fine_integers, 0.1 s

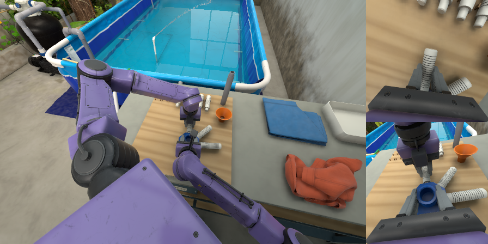R 356 292 95, 62 57 -54, 68 -73 0, 44. L 441 371 51, 8 7 -99, 69 -73 0, 26. Base. Head 47 53. Camera 101 55 677, 41 44 -80, 73 -68 0
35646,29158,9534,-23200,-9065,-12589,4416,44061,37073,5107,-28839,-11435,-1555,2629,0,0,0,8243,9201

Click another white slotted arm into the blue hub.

35723,29253,9514,-23185,-9091,-12615,3387,42960,36041,5131,-28840,-11430,-1531,29,3,0,-5,8227,9188
